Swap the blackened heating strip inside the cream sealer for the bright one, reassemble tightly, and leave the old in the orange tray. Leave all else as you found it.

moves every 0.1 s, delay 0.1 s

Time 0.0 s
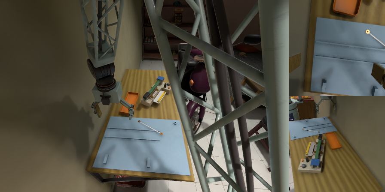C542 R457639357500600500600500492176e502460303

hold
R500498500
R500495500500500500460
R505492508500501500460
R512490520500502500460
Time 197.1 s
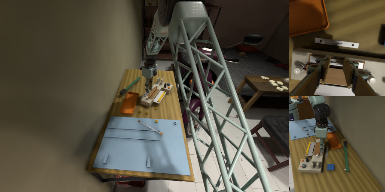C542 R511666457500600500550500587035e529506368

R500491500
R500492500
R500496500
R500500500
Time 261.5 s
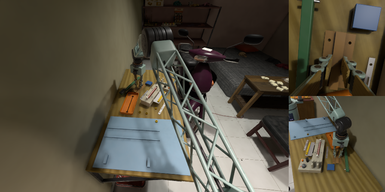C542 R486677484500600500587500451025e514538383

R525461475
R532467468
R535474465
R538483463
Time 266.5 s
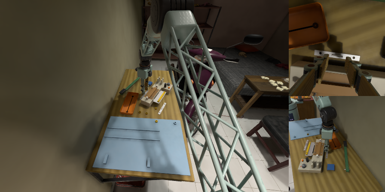C542 R502670460500600499549500587046e523512371

R500516500
R500521500
R500519500
R500513500
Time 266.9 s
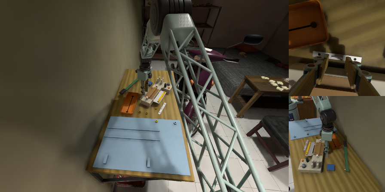C542 R502676460500600499550500587046e522515373

R500509500
R500503500
R500502500
hold
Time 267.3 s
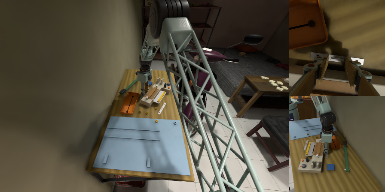C542 R502680460500600500550500587046e522517374

R500500500500499500476
hold
hold
hold
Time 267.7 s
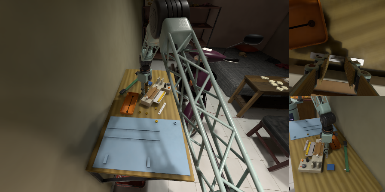C542 R502680460500600500549500587038e522517374

hold
hold
hold
R500496500
R500490500
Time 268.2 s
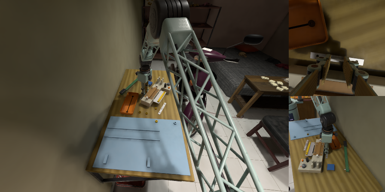C542 R502680460500600500549500587035e522517374

R501478499
R503467498
R510457495
R517454492
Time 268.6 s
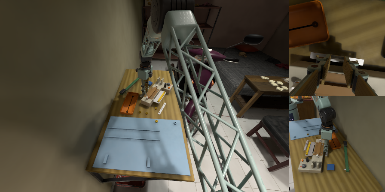C542 R503669460500600500549500587035e523512371

R528461487
R537474482
R542491480
R538503481
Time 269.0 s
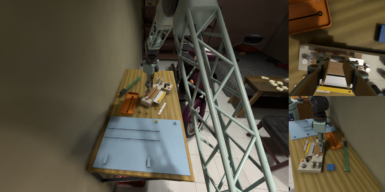C542 R515655453500600501549499587035e531498363

R526511488
R514511494
R505508498
R501503499500500499500
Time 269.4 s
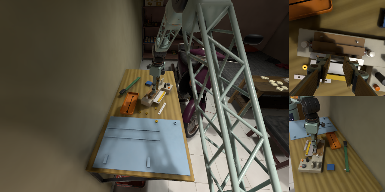C542 R525659449499600500549501587035e538495361

hold
hold
R500503500
R501506500
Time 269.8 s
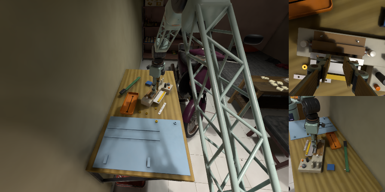C542 R525659449500600500549500587035e537495362

R501508500
R500507500
R499507500
R500508500
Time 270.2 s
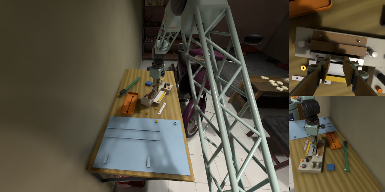C542 R525662449500600500549500587035e537497363

R500507500
R500506500
R500504499
R500503500500500500511
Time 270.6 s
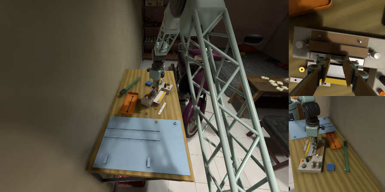C542 R525665449500600500549500587035e537499364

R500501500
hold
hold
hold
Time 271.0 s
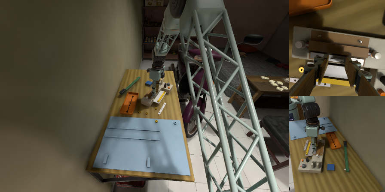C542 R525666449500600500549500587046e537499365

hold
R500494500
R501488498
R504482491
R508483481
